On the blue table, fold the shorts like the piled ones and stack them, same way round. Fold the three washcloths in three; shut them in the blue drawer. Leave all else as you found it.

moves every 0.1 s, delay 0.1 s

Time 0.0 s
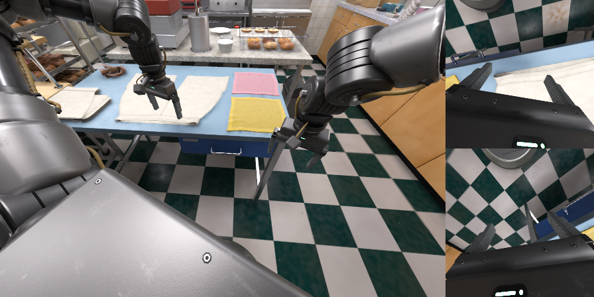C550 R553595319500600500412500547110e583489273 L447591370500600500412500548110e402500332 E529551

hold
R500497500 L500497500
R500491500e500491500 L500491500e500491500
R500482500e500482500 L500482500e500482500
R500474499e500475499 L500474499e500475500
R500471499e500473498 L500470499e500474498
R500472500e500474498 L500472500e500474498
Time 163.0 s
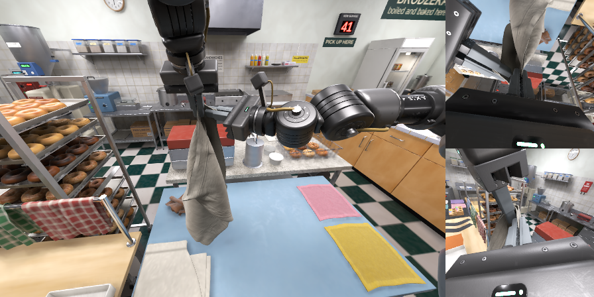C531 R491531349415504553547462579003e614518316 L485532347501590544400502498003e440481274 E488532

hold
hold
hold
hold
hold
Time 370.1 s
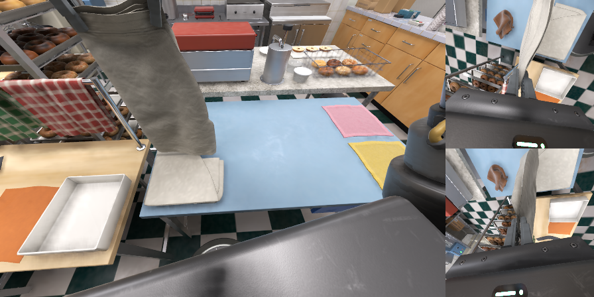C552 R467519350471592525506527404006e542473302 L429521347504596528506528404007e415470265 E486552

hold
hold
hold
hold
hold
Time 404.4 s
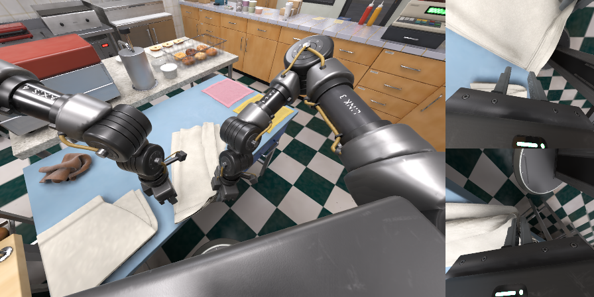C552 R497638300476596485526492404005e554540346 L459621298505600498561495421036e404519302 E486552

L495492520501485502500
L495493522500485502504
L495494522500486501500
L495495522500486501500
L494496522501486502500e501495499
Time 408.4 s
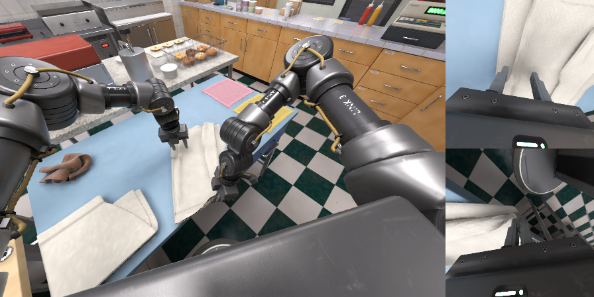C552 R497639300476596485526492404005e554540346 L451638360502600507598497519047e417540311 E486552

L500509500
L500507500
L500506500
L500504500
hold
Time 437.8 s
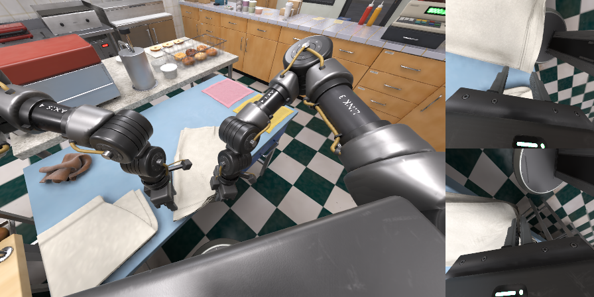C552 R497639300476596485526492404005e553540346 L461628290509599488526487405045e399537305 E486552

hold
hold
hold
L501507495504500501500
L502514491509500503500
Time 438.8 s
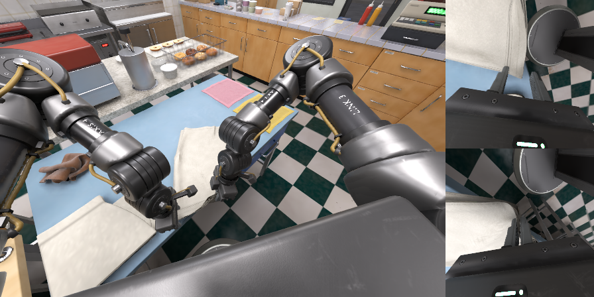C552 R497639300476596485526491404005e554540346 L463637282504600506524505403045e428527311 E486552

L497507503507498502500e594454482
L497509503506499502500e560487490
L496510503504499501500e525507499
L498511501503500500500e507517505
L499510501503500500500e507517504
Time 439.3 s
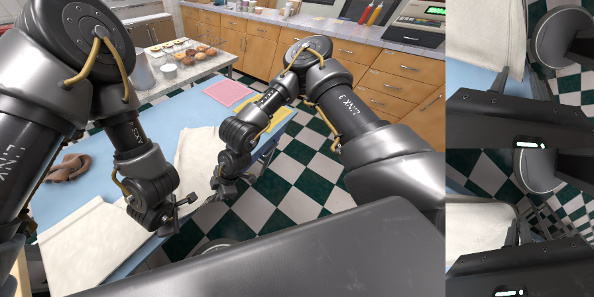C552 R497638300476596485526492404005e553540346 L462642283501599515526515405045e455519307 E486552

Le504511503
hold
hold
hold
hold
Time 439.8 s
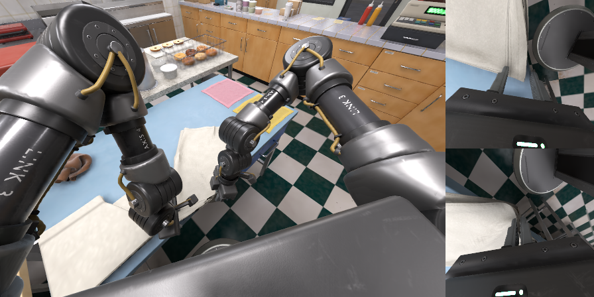C552 R497639300476596485526492404005e553540346 L462643283501599517526516405045e456522308 E486552

hold
L500500501498500500496e484501503
L499499502495500499492e469500504
L498499503493500498500e459501504
L498498503493500498488e459500503
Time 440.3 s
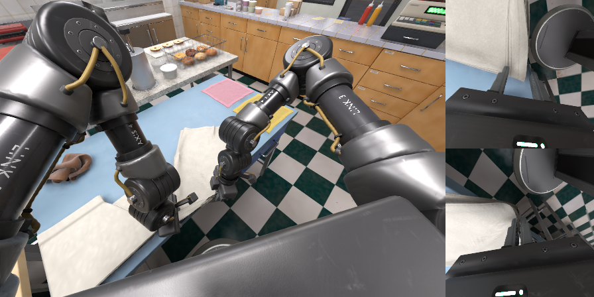C552 R496638300475596485526492404005e553540346 L462643284502599512526511404037e446521309 E486552

L499499502493500498500
L500498502493500498494e464502501
L500499502493500498500e467504500
L499499503493500498496e469505499
L499500503493500498500e471506499
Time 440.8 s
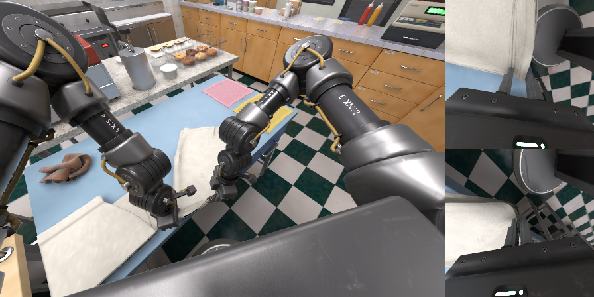C552 R497638300476596485526492404005e553540346 L461642285505600500526499403023e429522310 E486552

L499499503493500498495e473506498
L500499503494500498500e476507498
L499499503495500499495e478507498
L499500503
L499501503498500500496e488508500
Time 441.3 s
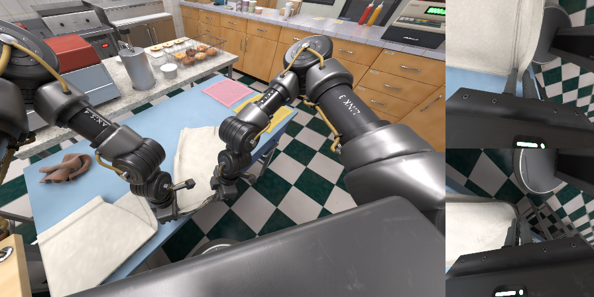C552 R497638300476596485526492404005e553540346 L461642287508599491526489404013e418525309 E486552

L500500503e490508500
L500500503500500500500e490508500
hold
hold
hold
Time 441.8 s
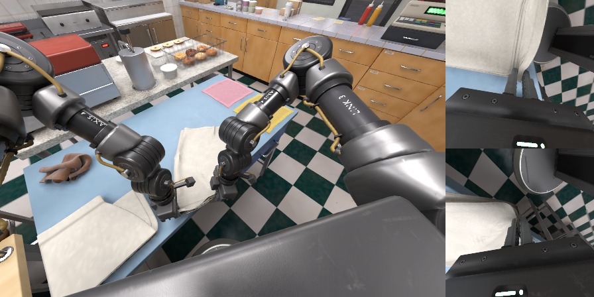C552 R497639300476596485526492404005e553540346 L461642288508599491526489404012e415528309 E486552

L500501500500500500494
L500501500500500500494e495505500
Le494506500
hold
hold
hold
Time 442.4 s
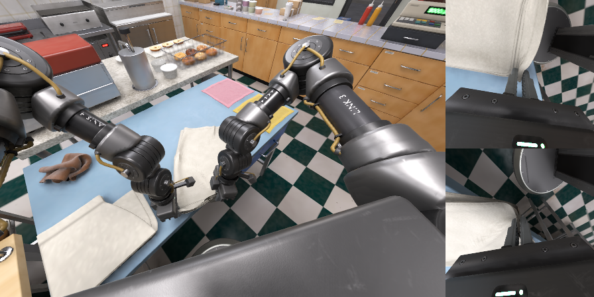C552 R497638300476596485526492404005e553540346 L461642288508599491526489404011e414530309 E486552

hold
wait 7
R501494500 L500492502501500500500e494498498
R501488499 L500484503e490494496
R501484499501501500500 L500479504502500501500e493487495
R501484499 L500479504502500501500
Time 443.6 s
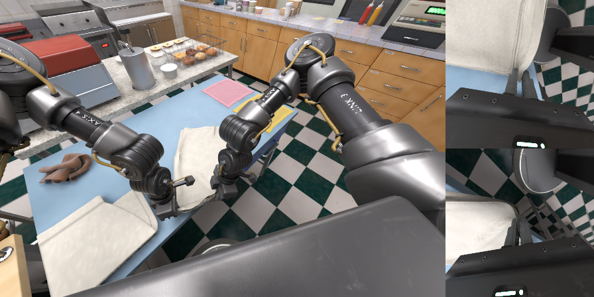C552 R497636300475596485526492404005e553537346 L461638289508599492526490404011e411527307 E486552

R501484499 L500478504502500501500
R501483500 L500478504502501500500
R501482500501500500500 L500478504502501500500
R501480501 L500478504
R500479502501500501500 L499478504501500501500
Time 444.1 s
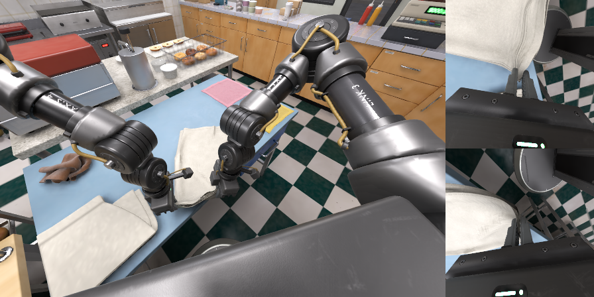C552 R497627300475596487525493404005e554528344 L461628291507600495525494403011e410517304 E486552

R500478503 L499478503
R500478504501500500500e505476494 L500478504501500500500
R499477505501500500500e505474492 L500478504501500500500
R498477505 L499478504
R498477505 L499478504501500500500e499478487
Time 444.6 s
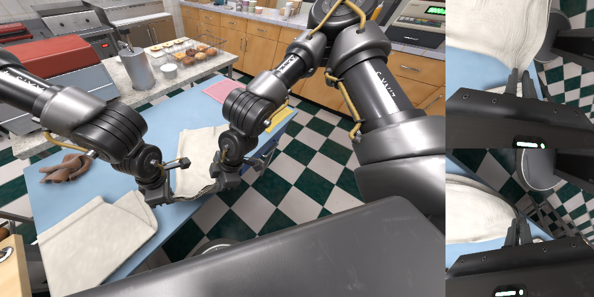C552 R497617302475596488526495404005e558517341 L460617293506600497525495403011e408507298 E486552

R499477505501500500500 L500478505
R500478505 L500479505501500501500
R500478505501501501500 L499479505
R499477505501501501500 L499478504
R499476505 L499476504501500500500
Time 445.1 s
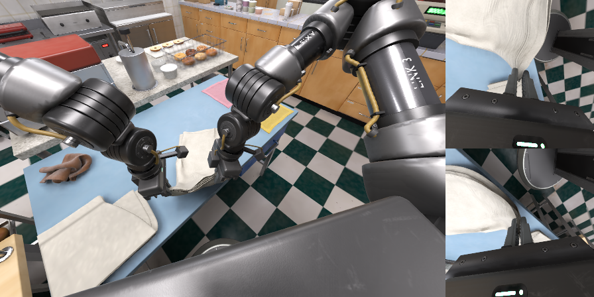C552 R497606305474596490525496403005e563509338 L460607295506600498525497403011e407498292 E486552

R499476505501500500500 L499475504
R499476505501500500500 L499475505501500500500
R499475505 L499476506e497482483
R499476505501500500500 L499477506501500500500e498483483
R499478506 L499478506
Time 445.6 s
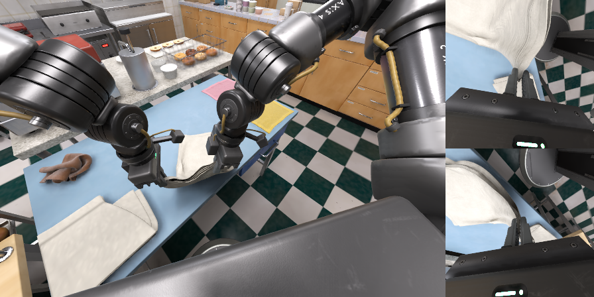C552 R496593307474596491526498403005e568501333 L459594298506600500525498403011e405489284 E486552

R498480507501500500500e507486490 L499481506501500500500
R498483507e506488491 L499484507
R498487508501500500500 L498488508501500501500
R499491509 L498491509
R499495511 L498494511
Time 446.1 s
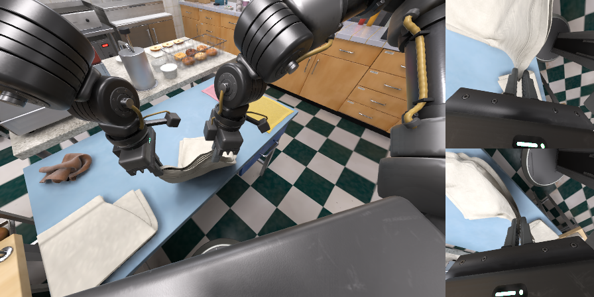C552 R495586311474596492526499403005e571496330 L459587301505600501525500403011e404486280 E486552

R498497513 L498497513
R496499515 L496499515
R495499518 L496500518
R495499520 L495499520
R495499521501501501500 L495499521501500500500
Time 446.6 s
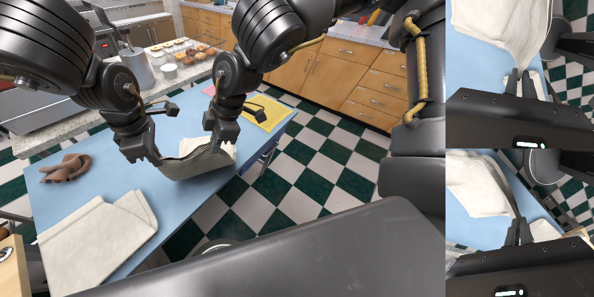C552 R494585318474596492526499403005e571497331 L457586308505600501525500403011e404487281 E486552

R496499521 L495499521
R496499519 L496499519
R497499513500500500500 L498499512
hold
hold
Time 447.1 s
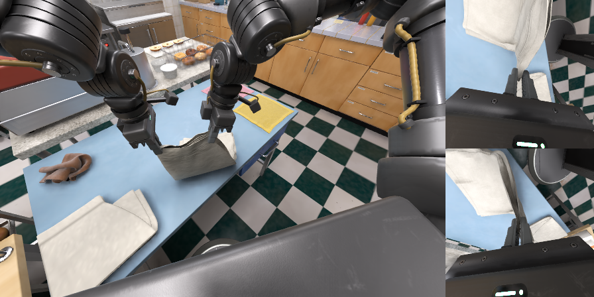C552 R492585326473596493525500403005e571499332 L455585316505600502525500403011e404488283 E486552

hold
hold
L500500500
hold
hold
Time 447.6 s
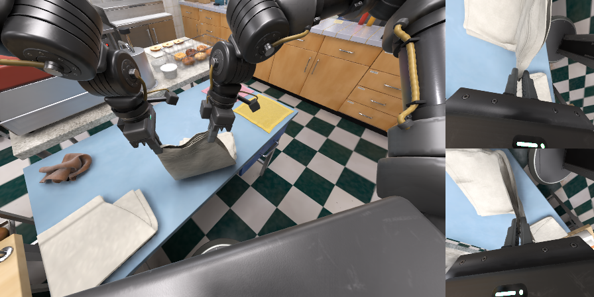C552 R492585326473596493525500403005e571499332 L455585316505600502525500403011e404488283 E486552

hold
hold
hold
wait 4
R499501506499500500500e498499500 L498501507499500500500
R497503514498500499500 L497503514497500499500
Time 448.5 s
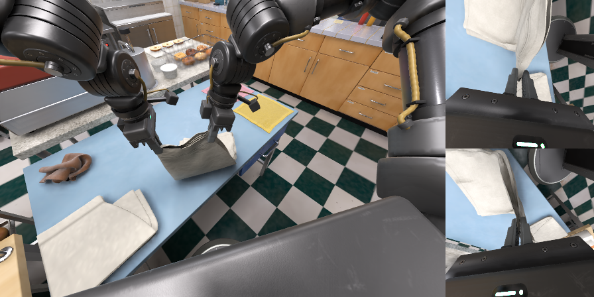C552 R492585326473596493526500403005e571499332 L455585317505600502525500403011e404489283 E486552

R496504519497500499500 L496505519496500499500
R495505520 L495506520497500499500
R496505519498500500500 L495505519497499499500
R496505518497500500500 L496504518e507505507
R496504517497500499500 L496504518498500500500
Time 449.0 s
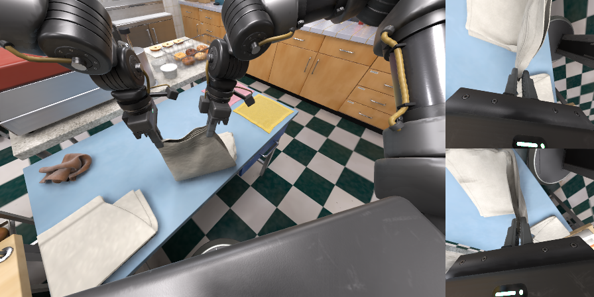C552 R490588336475596488526494404005e568502334 L453588326507600496526494404011e406493288 E486552

R495504518497500499500 L496505519497500500500
R496505519 L496506519497500499500
R496507520497501499500 L496507519497500499500
R495507520 L495507519498500499500
R495508519498500500500 L496508519498500499500
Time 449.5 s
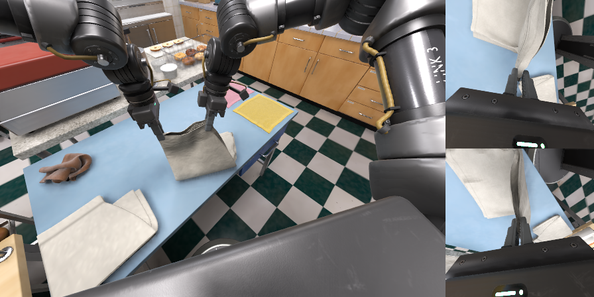C552 R488590344476596483526490404005e563506336 L451591335508599491526489404011e410497293 E486552

R496509519498500500500 L495509520498500500500
R496510520 L495510520498500500500
R496511521498501499500 L495511521498500500500
R495512521 L496512521e508519514
R494511520498500499500 L496512520499500499500
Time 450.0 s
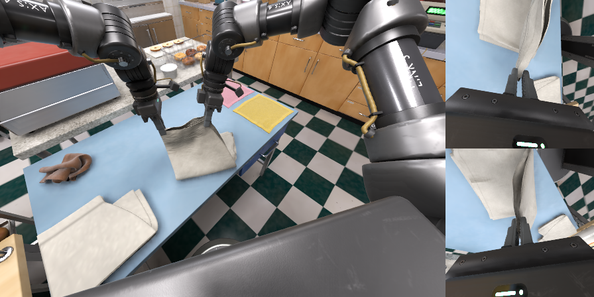C552 R485595355477595480525486404005e556511338 L448596345508599487526485404011e415504299 E486552

R495512520498500500500 L495512520499500499500
R495513519498500500500 L495513520498500499500e514520513
R496514519 L496514519e515523515
R496514519 L497514518499500500500e513522513
R496514518 L496514518e512521511
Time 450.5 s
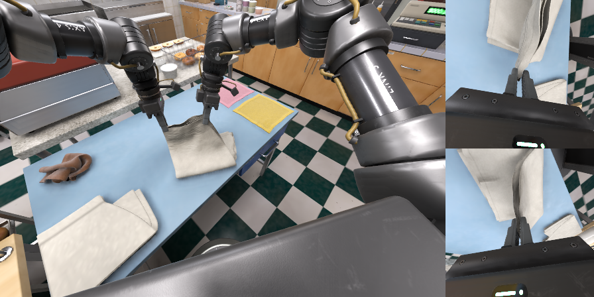C552 R483601364477595478526484405005e548517340 L446601354510598485525483405011e421514305 E486552

R496515517 L496515517501500500500e512522511
R496515517501500500500 L496516517
R496516517 L496516517502500501500
R496517517 L496517517
R497517516501501500500 L497517516
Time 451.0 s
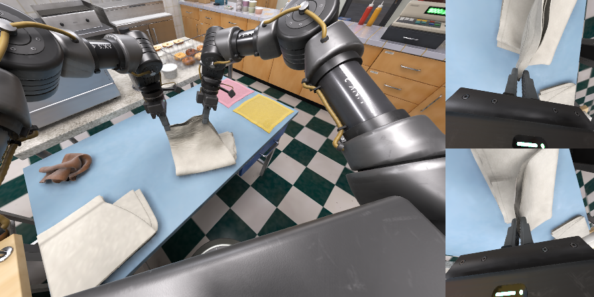C552 R481609372477595478526484405005e540524340 L444609363509599486525484405011e427523310 E486552

R496517515502501500500 L497518515501500500500
R497517515 L497517515502500500500
R496517514502500501500 L496517514
R497517514502500501500 L497517514503500501500
R497517513503500501500 L497517513503500501500
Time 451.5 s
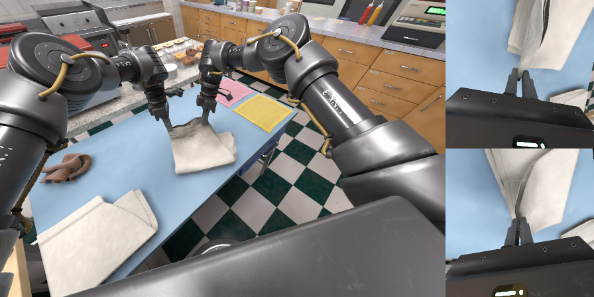C552 R479618380477595481526487404005e534533341 L443618371509599488526486404011e433534313 E486552

R497517512504500501500 L498517512504500501500
R497517512504500501500 L497517512504500501500
R497517511504500501500 L497517512504500501500
R497517511504500501500 L497518511504500501500
R498517510504501501500e496518500 L498518510504500501500
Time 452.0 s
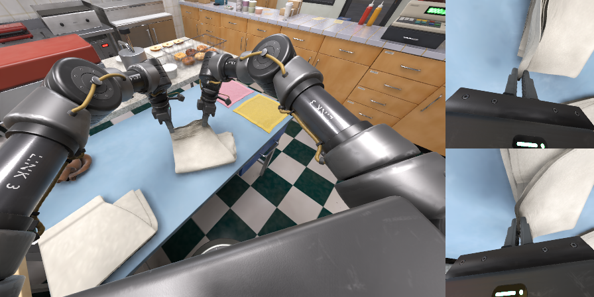C552 R478626385475596486526492404005e531540341 L441626376507600493526492404011e435542314 E486552

R499518509504501501500e496521500 L498518509504500501500
R499519507504500501500e498518501 L499518508504500501500
R499520507503500501500e497516500 L499520506503500501500e505521501
R499520506503500501500 L500521505503500501500e508526499
R499519505503501501500 L499520505503500501500e509526501
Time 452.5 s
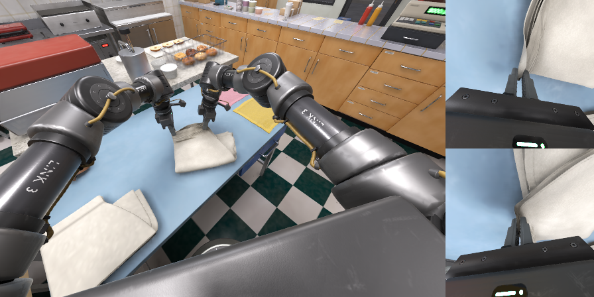C552 R477635389474596491526498403005e529549341 L441635380506600499526498403011e437552314 E486552

R500513503 L499513504
R500506502501500500500
R500500501
hold
hold
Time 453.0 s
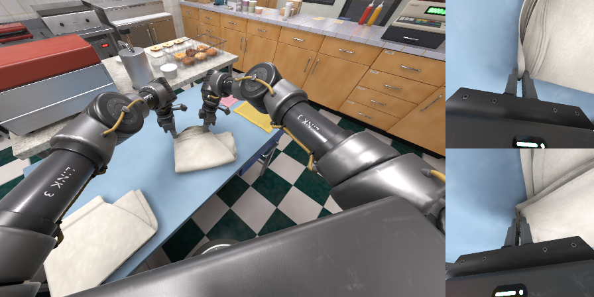C552 R477639390473596493526500403005e529552341 L440640381505600501526500403011e439556314 E486552

R499500503502500501512 L500500502501500500510
R498501506504500501529 L499500505503500501523
R497501508505500501500 L499499508505500501500
R497501509505500501500 L498499509505500501512
R497500510506500502500 L497500510506500501500
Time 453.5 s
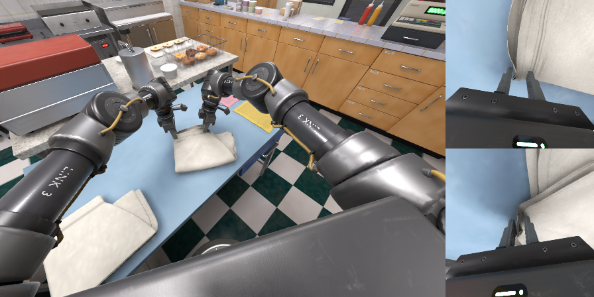C552 R476639393472596497526505404033e529552341 L440640383504600506526504404035e438555314 E486552

R497501512507500502500e504504501 L497501511507500502500
R497501513508500502500e504505502 L497501512508500502500
R497501512507500502500 L497501512507500502500
R498498510506500501500 L497498510506500501503
R498495506504500501504 L498496507504500501500
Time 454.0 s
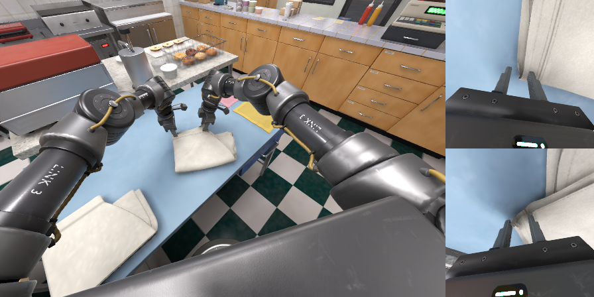C552 R475640398469595508526516405034e531554341 L438640388501599517526516405038e435554314 E486552

R499491504503500501500 L499491504503500501500
R499489502503500501500 L500490502502500501500
R500492501 L500492501502500500500e494496500
L500497500e497501500
Le498501500
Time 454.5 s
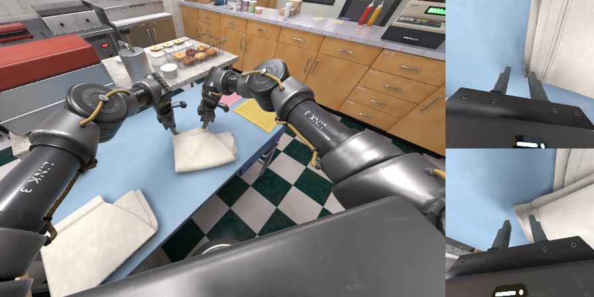C552 R474636400468594512526521406038e533551342 L438637390500598521525520405038e432552314 E486552

hold
hold
hold
hold
hold
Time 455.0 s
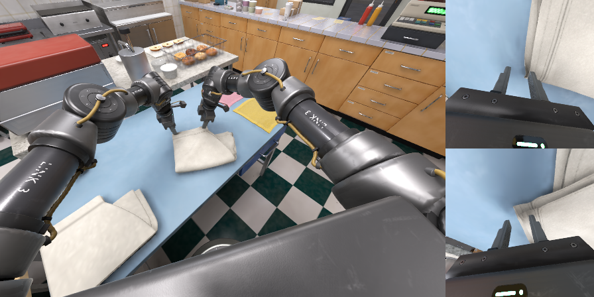C552 R474636400468594512526521406038e533551342 L438637390500598521525520405038e432552314 E486552

R502490494499500500503 L502489494499500500503
R505479487498500500506 L504478486498500500506
R510471479498500499500 L507470478498500500500
R512473473498500499500 L509472472497500499500
R513480472498500499500 L509479471
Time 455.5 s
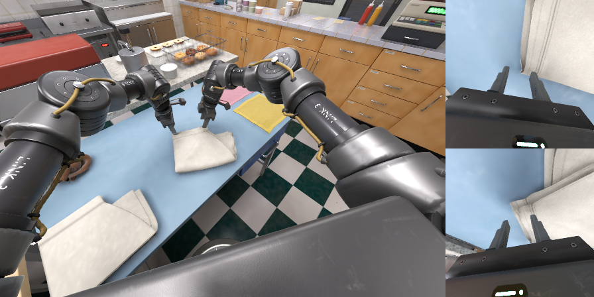C552 R477629394469594511526519405044e542541344 L440629384500598519525518405044e423540313 E486552

R513488472498500500504 L509487471498500499504
R515493472498500500500e529484502 L509493471
R515494471e528485501 L510494470
R517493470499500500500e526489501 L510494468499500500500
R517494469499500500504e528491500 L511494467499500500504
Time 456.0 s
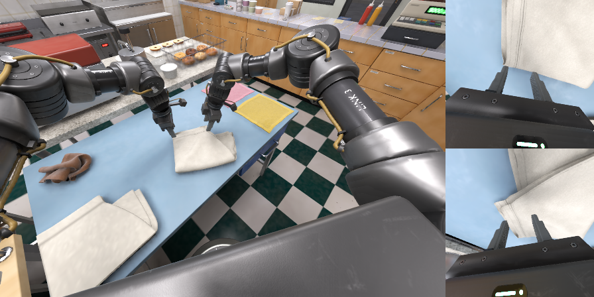C552 R484623380469595509525517405048e557533345 L445623370501599517526516405048e412532309 E486552

R518495469e526493500 L511495466
R518497469498500499500 L511497467498500500500
R518497470 L511496468
R518498470498500500504 L510498469498500499504
R517498471 L510498469
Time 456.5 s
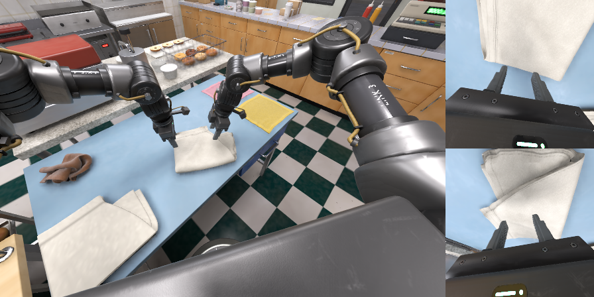C552 R493621364470595507525515404056e569531345 L450621353501599515526515404056e406529306 E486552

R516499472 L510499471
R515501474499499499500e514495497 L509501473499500500500
R515504476498500499500 L509504474498500500503
R515507478498500499500 L508507475
R514509478498500499504 L508509476498500499500
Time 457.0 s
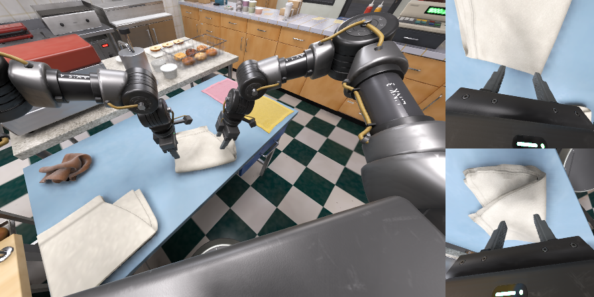C552 R501622352470595505525513404056e578530344 L455622340502599514526513404059e404529305 E486552

R514510478498500499500 L508511477498500499500
R513510480498500500500 L507510478498500499500
R509507487 L504506486
R504503494 L502502494499500500500
hold
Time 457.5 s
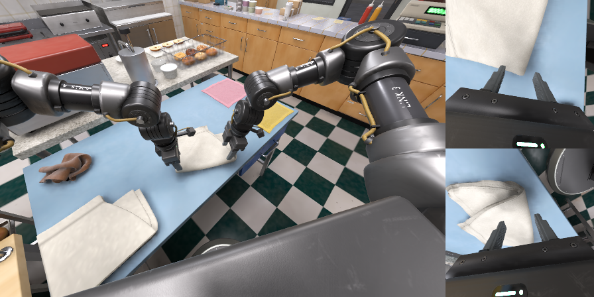C552 R506626345470595503525511404060e582533344 L457626332503599512526511404059e403532306 E486552

hold
hold
hold
hold
R501505499502500497496 L499505499501500500497
R502510498503501494493 L498510498502500501494
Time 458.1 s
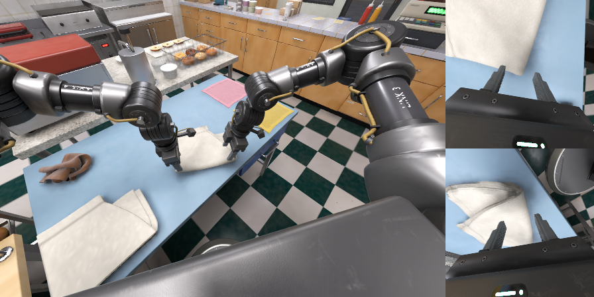C552 R506626345471596503525511404060e581533344 L457626332503599511526510404059e403532306 E486552

R503514498505501492500 L497514497503500502500
R503513498505501491496 L497513498504501502497
R504513498505501491500 L497513498
R503513498505502492497e471498502 L498513498503500501496
R502514499505502492500e471500502 L498514498503500502500
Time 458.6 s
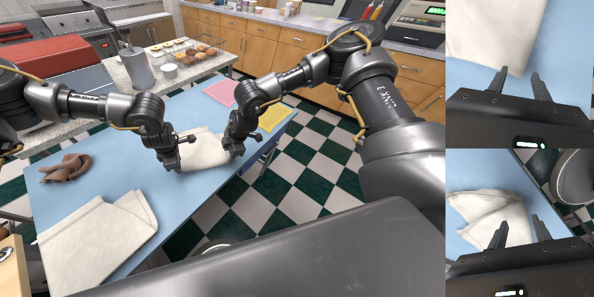C552 R507632344484598511525515404046e569533345 L456632331501599516525515404046e404536307 E486552

R501514500506501492500 L499514499504500502500
R501514500 L499515500
R501515500503500498500 L499516500502500500500
R500516501 L500516501
R500515501 L500515501501500501500
